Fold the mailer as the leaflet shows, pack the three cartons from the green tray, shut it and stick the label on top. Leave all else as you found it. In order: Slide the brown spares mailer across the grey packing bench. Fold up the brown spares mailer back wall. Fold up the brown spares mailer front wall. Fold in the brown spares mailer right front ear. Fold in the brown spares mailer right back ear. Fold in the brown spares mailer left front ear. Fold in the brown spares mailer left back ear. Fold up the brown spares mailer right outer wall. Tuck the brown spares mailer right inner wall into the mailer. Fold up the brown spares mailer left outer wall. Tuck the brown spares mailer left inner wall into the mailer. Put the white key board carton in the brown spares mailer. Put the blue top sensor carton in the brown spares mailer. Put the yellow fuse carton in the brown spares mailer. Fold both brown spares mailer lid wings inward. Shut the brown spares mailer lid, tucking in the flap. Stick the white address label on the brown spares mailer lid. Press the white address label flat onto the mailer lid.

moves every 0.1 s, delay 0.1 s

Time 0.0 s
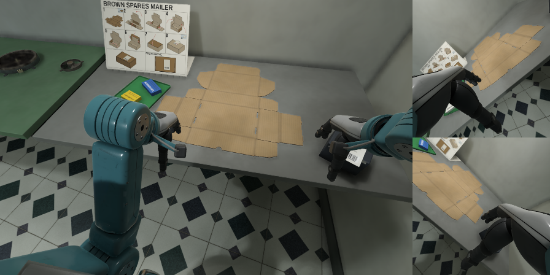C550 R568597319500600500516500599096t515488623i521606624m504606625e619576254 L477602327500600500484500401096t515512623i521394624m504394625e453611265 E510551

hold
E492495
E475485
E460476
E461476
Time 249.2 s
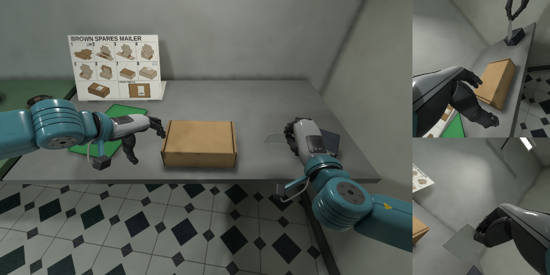C544 R553592347502564577502423564000t515542623i521552625m504552625e619579263 L461601343512598517441521422084t515503624i521404625m504404626e380551276 E500545

B552501499
B543500500
B529500500
B513500500
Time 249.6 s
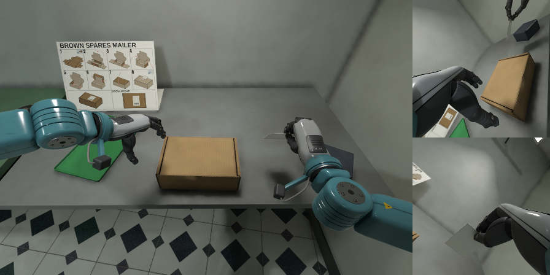C544 R553592347502565576502424565000t515542623i521552625m504552625e619579262 L461601342512598516441520422084t515503624i521404625m504404626e380550275 E500545

hold
hold
hold
hold
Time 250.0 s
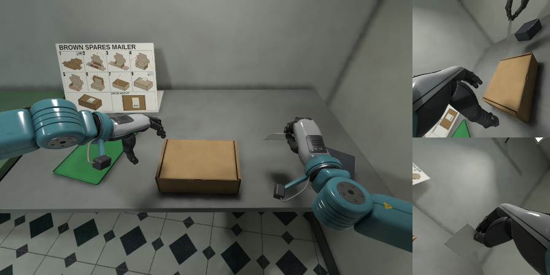C544 R553592347502564577502423564000t515542623i521552625m504552625e619579263 L461600343512598517441521422084t515503624i521404625m504404626e380551276 E500545

hold
hold
R482502502 L499502507498507503500
R464504505 L498504515496514507500
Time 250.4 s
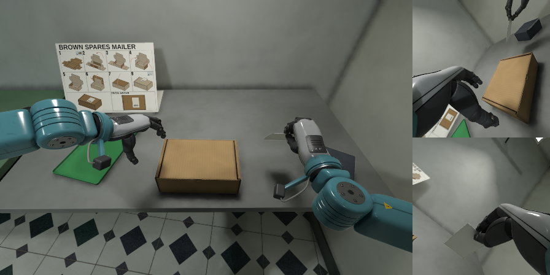C544 R551592348502564577502423564000t515542623i521552625m504552625e617581265 L460601344511598515438519424084t515503624i521404625m504404626e380550277 E500545

R455505507 L497504520495517508500
R456505506e462521524 L497504519495518508500
R456504505e461517523 L497504518496518508500
R456504506e460515520 L497504518496518508500
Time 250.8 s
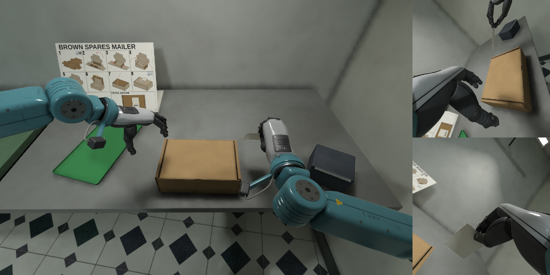C544 R532594350502564577502423564000t515542623i521552625m504552625e601591274 L459603351503600507419506441084t515503624i521404625m504404626e387547285 E500545

R456504506e459514517 L497504518496518507500
R456505505e459511516 L498504517495518508500
R456505505 L498505517496517508500
R456505506 L498504518496517508500
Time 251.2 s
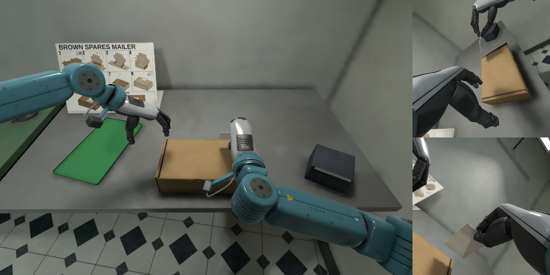C544 R514596352502564577502423564000t515542623i521552625m504552625e583596281 L457604358493600500407493463084t515503624i521404625m504404626e398548294 E500545

R456504506 L497505518496518508500
R459504505500499500500e462501509 L498504516496517508500
R474502503 L499503510497510505500
R491501501
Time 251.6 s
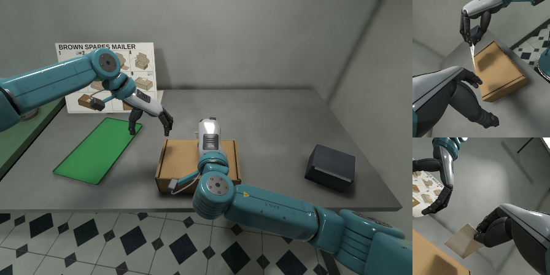C544 R498598354502564577501423564000t515542623i521552625m504552625e568597284 L456606364483599497403483485084t515503624i521404625m504404626e412548301 E500545

hold
L499500500501500500500
L499500501
hold
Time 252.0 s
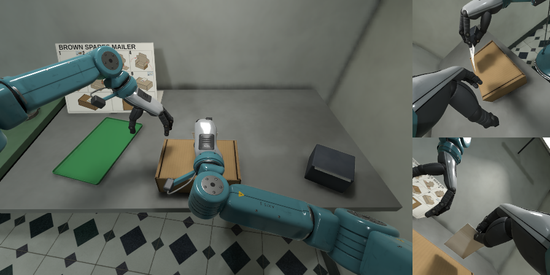C544 R498598354502564577501423564000t515542623i521552625m504552625e568597284 L456606365483599497403483485084t515503624i521404625m504404626e412548301 E500545

R500500500
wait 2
L500500499
R500500499
hold
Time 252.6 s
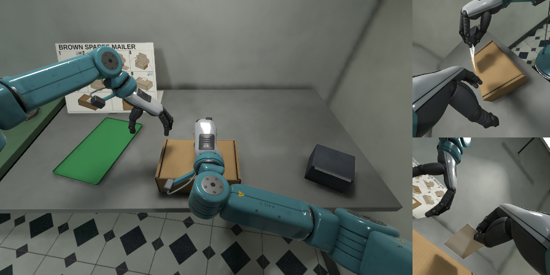C544 R498598354502564577501423564000t515542623i521552625m504552625e568597284 L456606364483599498403483485084t515503624i521404625m504404626e411548301 E500545

hold
hold
R500510502
R500519504
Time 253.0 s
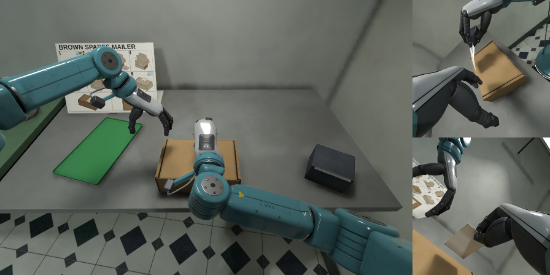C544 R498599354502564577501423564000t515542623i521552625m504552625e568598284 L456606364483599498403483485084t515503624i521404625m504404626e411548301 E500545

R500523500
R499521494
R499519490e501506493
R500518488t501510496i499488494m500496498e502505494
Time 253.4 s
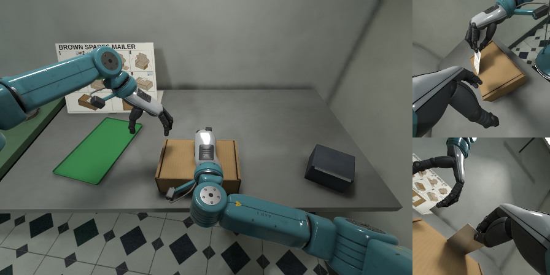C544 R498608353502564577501423564000t515542623i521552625m504552625e568600281 L456606364483599498403483485084t515503624i521404625m504404626e411548301 E500545

R500518488
R500517490 L503500500
R500517492 L515503499499500500500
R500516494 L528508499
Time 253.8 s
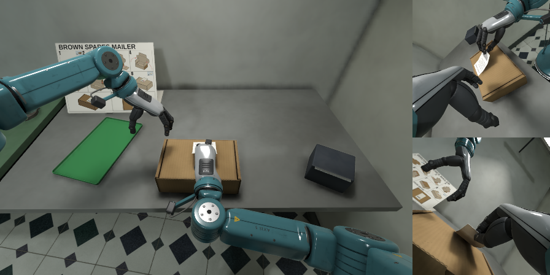C544 R498615348502564577501423564000t514541623i519551624m504552625e568603277 L459606364483599497403483485084t515503624i521404625m504404626e413549302 E500545

R500516494 L535510499498500501500
R500514494 L536510499498500501500
R500509496 L536510499498500500500
L535510499
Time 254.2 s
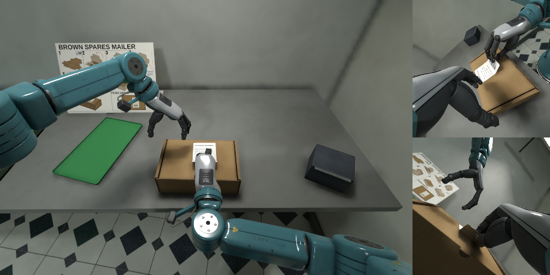C544 R498621346502564577501423564000t514541623i519551624m504552625e568604275 L473611364483598494403482486084t515503624i521404625m504404626e424551305 E500545

L535510499499500500500e531502505
L533511498498500500500
R500500500 L523513495
L510516492
